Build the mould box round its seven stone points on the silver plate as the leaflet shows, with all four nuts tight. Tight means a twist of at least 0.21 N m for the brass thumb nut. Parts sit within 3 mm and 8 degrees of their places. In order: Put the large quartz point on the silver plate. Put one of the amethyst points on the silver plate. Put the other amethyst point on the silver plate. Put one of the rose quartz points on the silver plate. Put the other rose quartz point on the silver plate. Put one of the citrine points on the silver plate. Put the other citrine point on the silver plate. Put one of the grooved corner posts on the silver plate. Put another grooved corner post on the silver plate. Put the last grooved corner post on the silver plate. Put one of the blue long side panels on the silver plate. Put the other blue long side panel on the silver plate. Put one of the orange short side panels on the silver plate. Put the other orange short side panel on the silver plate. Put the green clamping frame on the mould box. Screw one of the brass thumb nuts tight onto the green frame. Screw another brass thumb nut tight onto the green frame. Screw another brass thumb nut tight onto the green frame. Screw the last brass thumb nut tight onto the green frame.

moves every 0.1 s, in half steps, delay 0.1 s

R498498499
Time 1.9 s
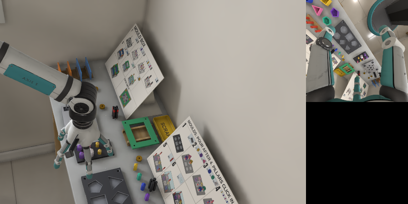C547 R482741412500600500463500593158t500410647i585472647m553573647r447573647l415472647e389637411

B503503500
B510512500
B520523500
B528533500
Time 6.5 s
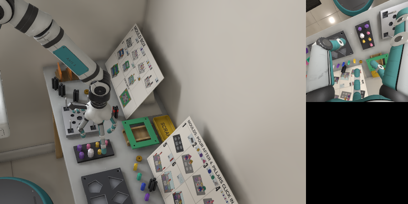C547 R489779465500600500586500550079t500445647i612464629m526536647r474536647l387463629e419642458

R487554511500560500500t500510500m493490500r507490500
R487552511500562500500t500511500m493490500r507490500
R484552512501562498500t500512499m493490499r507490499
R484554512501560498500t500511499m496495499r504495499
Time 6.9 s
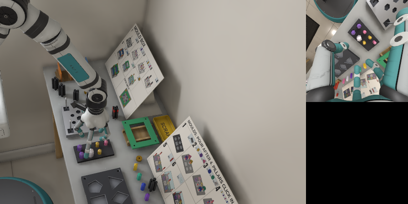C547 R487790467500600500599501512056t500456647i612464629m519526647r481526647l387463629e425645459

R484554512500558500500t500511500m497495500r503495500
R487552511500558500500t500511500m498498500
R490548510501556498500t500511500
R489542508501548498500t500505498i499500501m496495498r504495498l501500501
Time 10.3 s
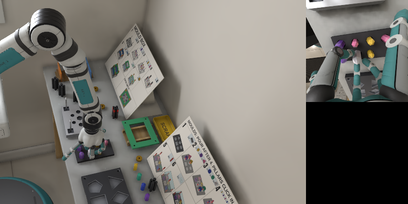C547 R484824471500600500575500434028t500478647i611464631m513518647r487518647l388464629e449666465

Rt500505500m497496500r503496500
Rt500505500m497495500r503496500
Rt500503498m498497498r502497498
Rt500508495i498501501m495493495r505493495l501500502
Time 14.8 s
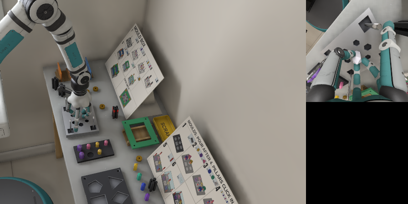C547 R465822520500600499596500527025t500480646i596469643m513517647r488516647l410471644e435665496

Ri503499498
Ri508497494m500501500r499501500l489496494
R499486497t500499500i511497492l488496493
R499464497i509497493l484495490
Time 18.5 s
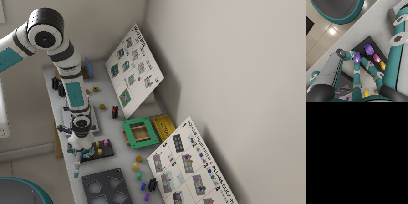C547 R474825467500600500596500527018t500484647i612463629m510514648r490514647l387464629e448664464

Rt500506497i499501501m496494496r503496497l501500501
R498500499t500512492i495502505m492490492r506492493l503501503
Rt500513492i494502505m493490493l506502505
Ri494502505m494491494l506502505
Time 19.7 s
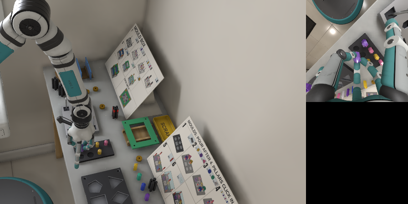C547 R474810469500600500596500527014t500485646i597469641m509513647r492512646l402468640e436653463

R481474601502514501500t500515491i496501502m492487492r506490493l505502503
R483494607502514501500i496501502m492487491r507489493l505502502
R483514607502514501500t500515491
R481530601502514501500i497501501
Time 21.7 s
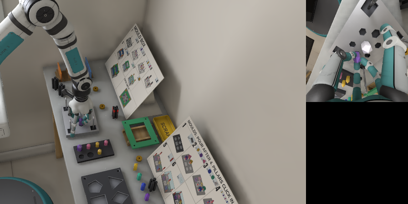C547 R468821510500600500600500504014t500485646i589471645m509512647r491512646l411471646e437663490

R499510497
R499508497
hold
hold
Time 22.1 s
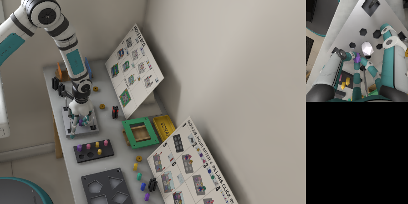C547 R468823510500600500600500504014t500485646i589471645m509513647r491512646l411471646e438665491

hold
Rt500506497m498494497r502497498
Rt500499500m500499500r500499500
Rm500501500r500501500
R498500499m500501500r499501500
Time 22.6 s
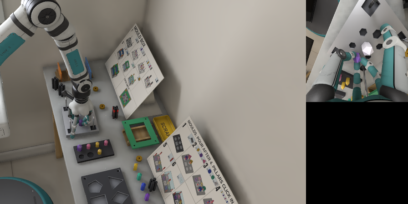C547 R468823510500600500600500504017t500483647i589471645m510513647r491512646l411471646e438665491

Rt500500499m501501500
Rt500499500r499501500
Rt500495500i502500499m504504500r497504500l498499499
Rt500494500i512496494m504505499r497505500l487496493
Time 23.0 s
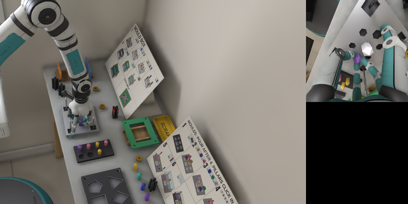C547 R468824510500600500600500504019t500483646i589471645m510515647r490513646l411471646e438665491

Ri516495491m503504499l487496492
Rt500498500m501502500l487496492
R499486497i512496491l488496491
R499464497i510497492l489496491
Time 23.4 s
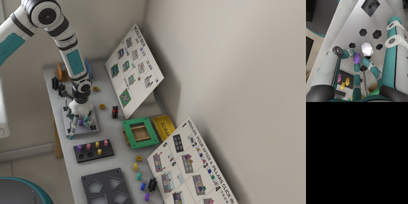C547 R468823510500600500600500504029t500477646i603466637m514519647r487518646l398467638e438665491

R501440487500510500500l491497493
R502426467500526500500i504499496
R507428442500546500500i502499498
R507440417500566500500
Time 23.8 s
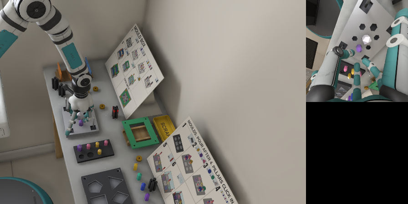C547 R469810506500600500600500491030t500477647i611464631m513519647r487518646l388464630e432657485

R507458404500578500500i503499497
R510478398500582500500i502500498
R508506406499576502500i501500499
R507534424499562502500i502499498
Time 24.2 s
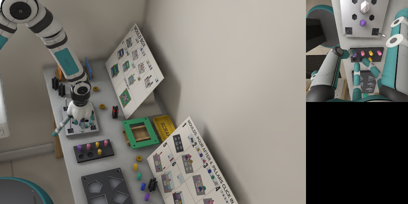C547 R471804483500600501574500432030t500477647i611464631m513519647r487518646l387464629e429649469

R505548450498540499500
R501548478498518499500i502499498
R497534494
hold
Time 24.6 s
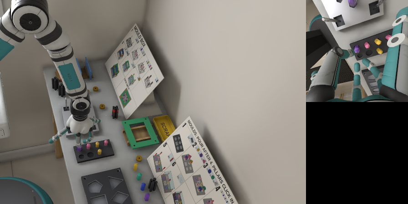C547 R471814477499600500560500420030t500477647i613463629m513519647r487518646l387464629e437655468

hold
R498498499
hold
R501506498500496500500
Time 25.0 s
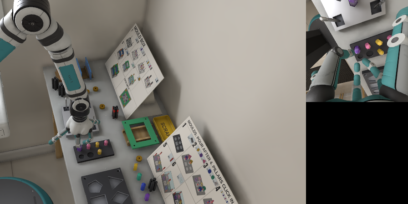C547 R471814477500600500560500420030t500477647i613463629m513519647r487518646l387464629e438655468

R499516497500492500500
R498528499501492498500
R498538499501494498500
R498540499
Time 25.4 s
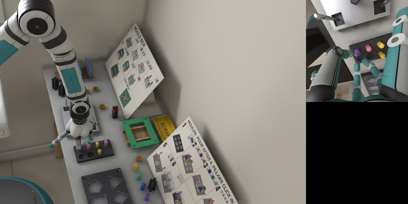C547 R471820477500600500564500423030t500477647i613463629m513519647r487518646l387464629e442660470

R499536497500500500500
R498524499
hold
hold
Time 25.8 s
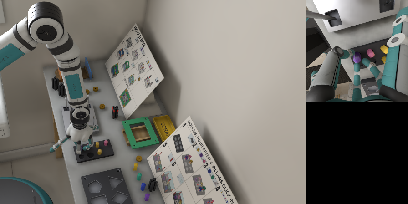C547 R471825477500600500564500423030t500477647i613463629m513519647r487518646l387464629e446664471

R497498496
hold
Rt500503500m498497500r501498500
Rt500505500m497495500r502496500
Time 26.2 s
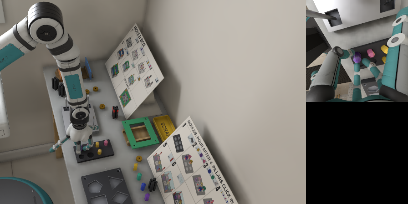C547 R471825477500600500564500423029t500477647i613463629m513519647r487518646l387464629e446664471

Rt500505500
Rt500505500m496495499r503496500
Rt500505500m496495499r503496500
Rt500505500
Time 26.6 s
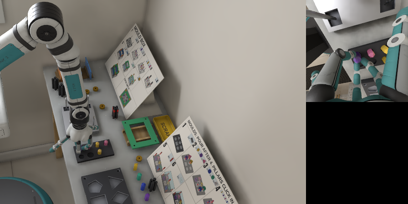C547 R471825477500600500564500423019t500483647i613463629m510514647r489514646l387464629e446664470

Rt500500499m500500499r503496500
Rt500506496i499501501m497495496r503496497l501500501
R498488499t500512493i496501504m493490494r506492494l504501504
R498464499t500515492i493502506m492489493r507491493l506502505
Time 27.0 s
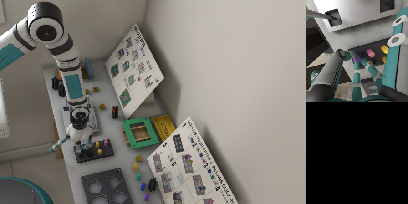C547 R471825477500600500564500423015t500484646i612464630m509513646r491512646l388464630e445663470

R500436500500498500500t500512494m494491495r505493495l507502506
R498412504500496500500i494502505l506502505
R494412524500478500500i494502505m494490494r506493495l506502505
R489432553500448500500t500513492i494502505m493489493r507492494l506502505
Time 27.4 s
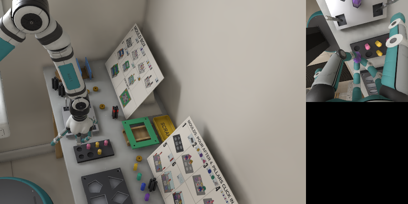C547 R471810478500600500567500425015t500485646i606466636m509513646r491512646l395466636e437655468

R485456576500426500500t500515491i494502504m493488492r508491493l505502504
R484470587500416500500t500516491i497501502m492487492r508490493l503501502
R483480589499414502500t500515491
R483490589501414503500i497501502
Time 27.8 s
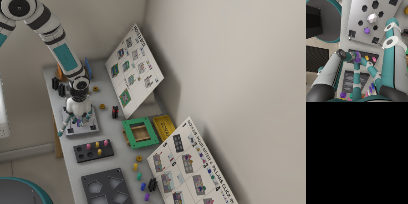C547 R468801498501600499598499480014t500485646i600467640m509513646r491512646l402468641e425648476

R483500589502414501500
R481510588502414501500
R481516588502414501500
R483520589502414501500
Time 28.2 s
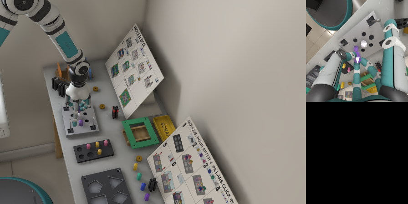C547 R464803518500600499590500544014t500485646i597468642m509513646r491511646l403469642e424652487

R486536572502430501500
R489562544502454501500
R496570520503476499500
R500556504
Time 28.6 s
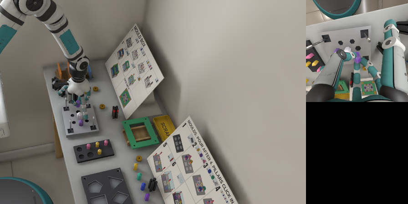C547 R462813529500600499567501574014t500485646i597468642m509513646r491511646l403469642e427658496

R497534496m493486491r508491493
R497514496t500513493m494488493r507492495
Rt500510494m495489494r505494496
hold
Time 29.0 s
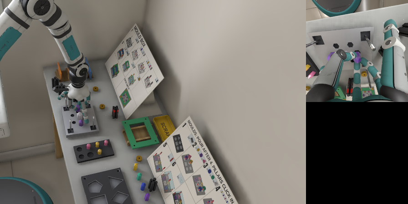C547 R462820529500600500566500575014t500485646i597468642m509513646r491512646l403469642e430664500

hold
R501498498500496500500t500511494m495490494
R501502498500488500500
R499504497500486500500
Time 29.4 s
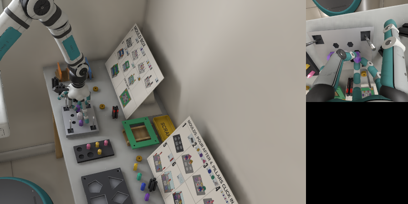C547 R462820529500600500564500577014t500485646i597468642m509513647r491512646l403469642e431664500

R499504497500488500500
R499504497
R499508497
R499510497
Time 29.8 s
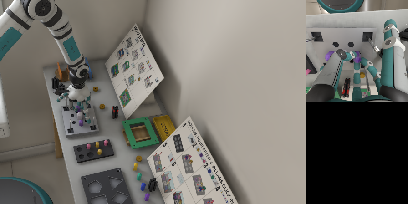C547 R462822529500600500559500581014t500485646i597468642m509513646r491512646l403469642e431666501

R499510497
R499506497
R499502497
Rt500512494m495489494
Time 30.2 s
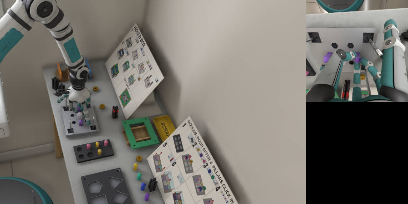C547 R462823529500600500559500581014t500485646i597468642m509513646r491512646l403469642e432667501

Rt500513493m494488493r507493495
Rt500515492m493487492r507492494
Rt500509495m496492495r504495496l498499499
Rt500501499m499499499r500499499l499500500
Rt500499500m500501500r499500500
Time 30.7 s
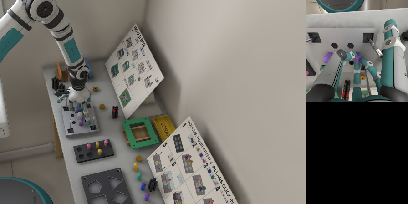C547 R462823529500600500559500581014t500485646i597469642m509513647r492512646l403469642e432667501

Rt500499500m500501500r499501500l501500501
Rt500499500m501500500
Rm501501500r499501500
Rt500496499i501500499m503503499r498503500l498500499
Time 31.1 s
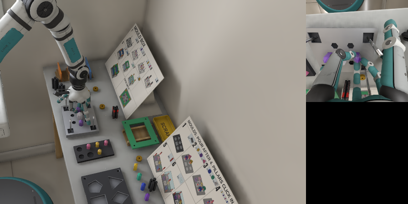C547 R462823529500600500559500581018t500483647i597469642m510514647r490513646l404469643e432667501

hold
Rt500498500m502502500
hold
R499490497i499500501
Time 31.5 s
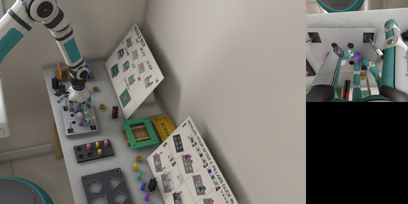C547 R462823529500600500559500581025t500479646i597469641m512517646r489515646l402469641e432667501

R499468497i500499500
R500444496500498500500i504498497l496498497
R506420489i510497493r500501500l491497493
R521414475500498500500t500499500i511497492l492497494
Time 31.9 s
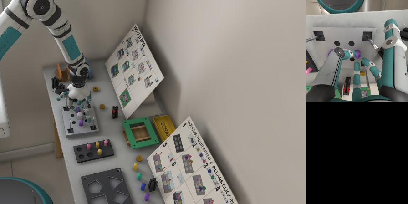C547 R462817529500600500558500581025t500480647i598468641m513517647r488516646l402468641e430663499

R543430451500496500500i510497492r499501501
R561454431500494500500l491497493
R571474420500494500500
R572486419500494500500i504499496l494498494
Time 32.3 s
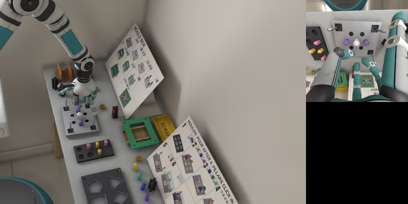C547 R471802520500600500556500583026t500479647i608465633m513517647r488517647l394466635e427654487

R572496419500494500500
R573506417498494499500l496499496
R573516417498494499500l498499498
R566528425498494499500
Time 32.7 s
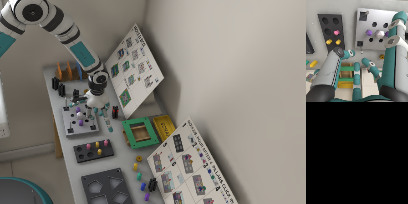C547 R489802500500600501552500586027t500479647i609465633m513517647r487517647l391465633e437656476

R554546439498496499500
R537554457498496499500l496499496
R517552477
R502538492
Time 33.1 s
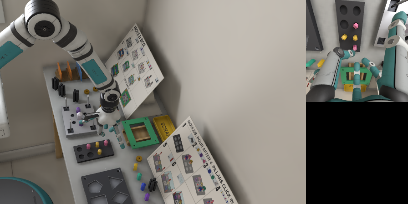C547 R499811488499600500549500587027t500479647i609465633m513517647r487517647l391465633e445663473

R499518497
hold
hold
R496508498501496498500
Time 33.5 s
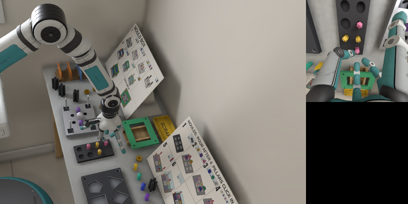C547 R500816488500600500549500587027t500479647i609465633m513517647r487517647l391465633e448667473

R496520500501490498500
R498530499500492500500
R498536499
R498534499
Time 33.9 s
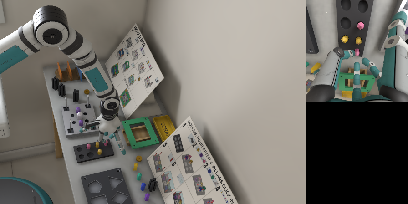C547 R499820488500600500544500590027t500479647i609465633m513517647r487517647l391465633e450669474

R498528499
R499514497
hold
hold
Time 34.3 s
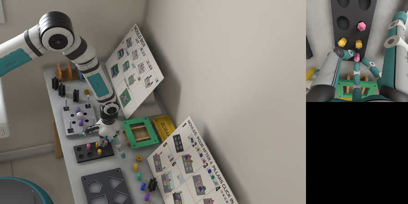C547 R499826488500600500544500590027t500479647i609465633m513517647r487517647l391465633e453674474

R498498499
Rt500502500i504498496m499499500r502498500
Rt500505500m497496500r504496500
Rt500505500r504496500
Rt500505500m497496500r504495500
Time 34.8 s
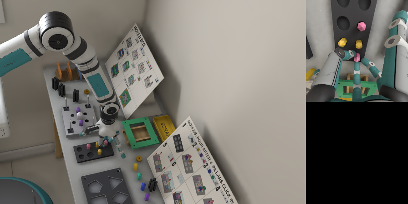C547 R499826488500600500544500590021t500482647i609464632m511515647r489515647l391465633e453674474

Rt500505500m497496500r503495500
Rt500505500m497496500r503495500
Rt500500499m496496500r501499499
Rt500504498m498497498r503496497
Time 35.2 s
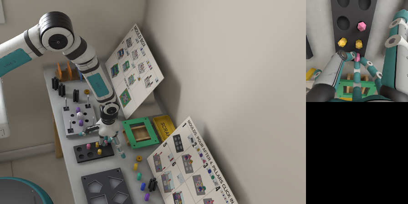C547 R499826488500600500544500590013t500486648i610464632m509512648r492512648l391465633e453674474

R499496497t500510494i501500500m495493495r506491494l499499499
R499478497t500516491i497501503m493490492r509488492l502500502
R498454499t500513493i494502505m494492495r507490494l505502504
R493432505500498500500i494502505m495493495l506502505
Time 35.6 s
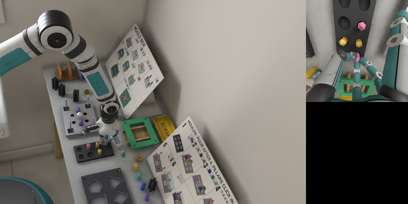C547 R499822488500600500544500590011t500486647i608465634m508510646r493511647l393465634e450670474

R485418515500494500500i494502505l506502505
R469420531500488500500i494502505l506502505
R455430548502482501500t500513492i495502504m494491493r507488492l504501503
R444444561502478501500t500515491i497501502m493490493r508487491
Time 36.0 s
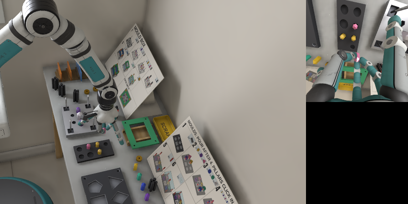C547 R495807493501600500538500592011t500486647i602467639m508510646r492511647l399467639e442661474

R438456567499476502500t500516490m492489492r509486490
R434474571499474502500
R434494571502474501500
R444526561502478501500
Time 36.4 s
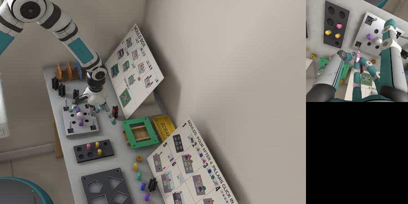C547 R481799508500600500521500598010t500487646i597468642m508510646r493511647l400467640e431653479

R458556543500482500500
R476574523t500514492m494492494r507488492
R489576508502496501500t500515491m493490493r508486491
R498562499t500516490
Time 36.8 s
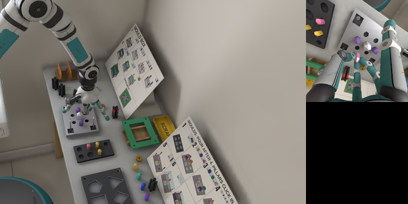C547 R474812517500600499510501599010t500487646i597468642m508510646r493511647l400467640e432658489

R499544497
R497522496
Rt500512494m495493496r506489494
hold
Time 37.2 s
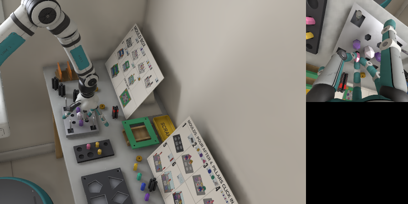C547 R474821517500600500509500600010t500487646i597468642m508510646r492511647l400467640e438666492

hold
Rt500512493m495493495r506489493
R501502498500494500500
R503504499500490500500
R501506498500492500500
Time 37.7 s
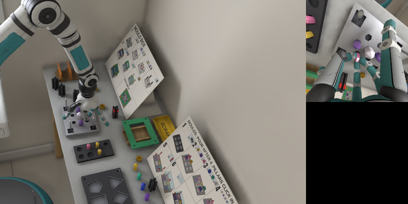C547 R474821517500600500507500600011t500487647i597468642m508510646r492511647l400467640e438666492

R499506497
R499508497
R498508499
R498508499
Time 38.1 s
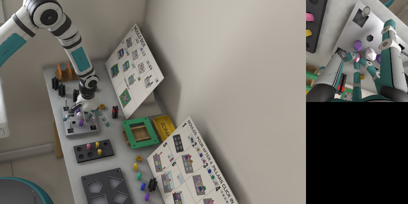C547 R474823517500600500504500600011t500487647i597468642m508510646r492511647l400467640e439667493

R499508497
hold
hold
hold
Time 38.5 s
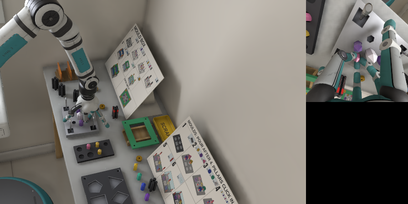C547 R474824517500600500504500600011t500487647i597468642m508510646r492511647l400467640e440669494

Rt500506497i502500499m498497498r503494497
Rt500500499i501500500m500499500r500499500
Rt500499500m500501500r500501500
Rm500501500r500501500
R499500497500498500500t500500499m500501500r499501500
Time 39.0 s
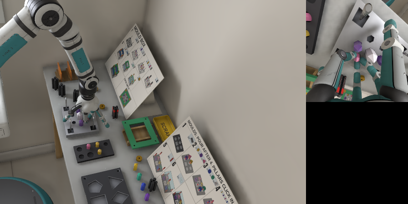C547 R474824517500600500504500600014t500485647i597469642m509511647r492512648l400467640e440668493

Rt500499499m501501499r499501499l499500499
Rt500495500i501499499m503504500r496504499
Rt500493500i508497494m504505500r496505499l494498496
Rt500496500i510497493l491497493
